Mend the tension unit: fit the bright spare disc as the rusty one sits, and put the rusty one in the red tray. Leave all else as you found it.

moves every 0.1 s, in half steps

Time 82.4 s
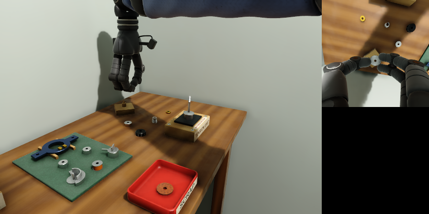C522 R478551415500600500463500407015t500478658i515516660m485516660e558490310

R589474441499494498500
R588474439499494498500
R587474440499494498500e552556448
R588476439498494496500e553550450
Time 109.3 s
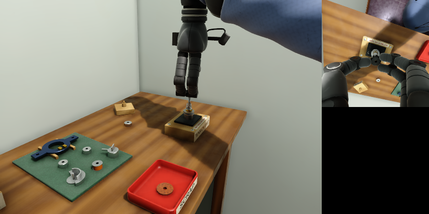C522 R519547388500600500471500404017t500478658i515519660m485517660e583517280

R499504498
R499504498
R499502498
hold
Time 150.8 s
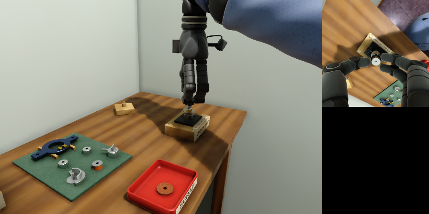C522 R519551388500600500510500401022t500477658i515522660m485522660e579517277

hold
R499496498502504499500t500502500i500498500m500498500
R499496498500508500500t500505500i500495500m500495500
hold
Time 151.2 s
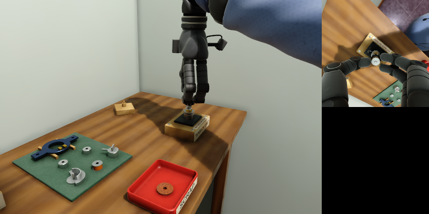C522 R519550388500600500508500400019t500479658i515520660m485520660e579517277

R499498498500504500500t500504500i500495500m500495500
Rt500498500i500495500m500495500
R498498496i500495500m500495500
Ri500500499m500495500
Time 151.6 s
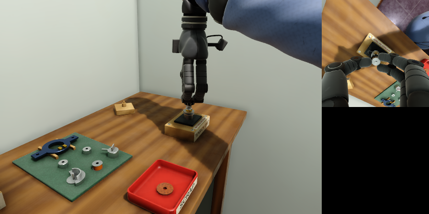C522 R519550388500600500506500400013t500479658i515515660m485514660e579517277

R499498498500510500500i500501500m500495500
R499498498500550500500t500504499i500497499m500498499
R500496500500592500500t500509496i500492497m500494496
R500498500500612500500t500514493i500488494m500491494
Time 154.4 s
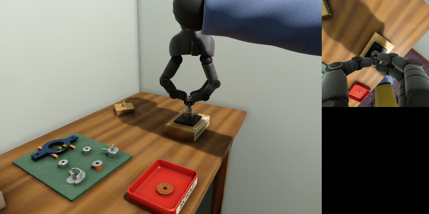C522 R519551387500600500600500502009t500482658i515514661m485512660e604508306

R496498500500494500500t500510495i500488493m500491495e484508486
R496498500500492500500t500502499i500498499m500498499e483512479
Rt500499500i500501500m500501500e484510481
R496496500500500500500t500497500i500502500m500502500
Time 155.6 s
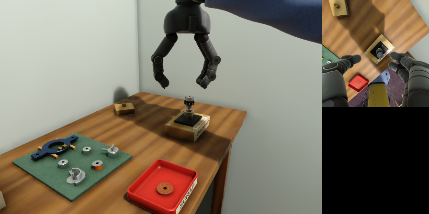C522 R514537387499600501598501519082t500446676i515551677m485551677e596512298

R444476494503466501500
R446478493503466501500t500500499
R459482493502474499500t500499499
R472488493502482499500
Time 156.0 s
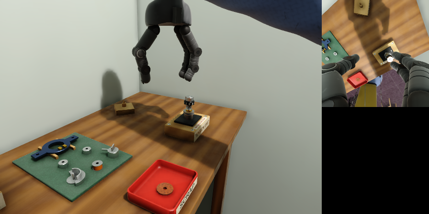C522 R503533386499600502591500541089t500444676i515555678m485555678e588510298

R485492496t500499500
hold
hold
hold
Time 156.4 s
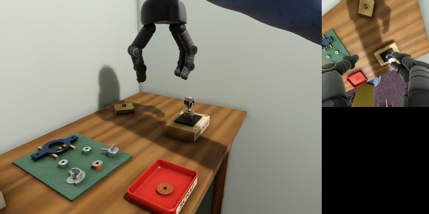C522 R501532386499600503589500545090t500443676i515555678m485555678e587509298

hold
hold
hold
hold
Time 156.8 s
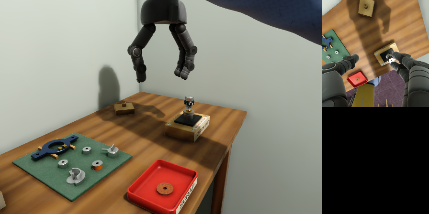C522 R501532386498600503589500545090t500443676i515555678m485555678e587510298

hold
hold
hold
hold
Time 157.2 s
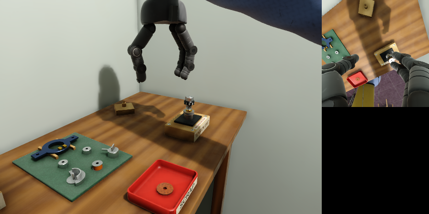C522 R501532386498600503589500545090t500443676i515555678m485555678e587510298

done
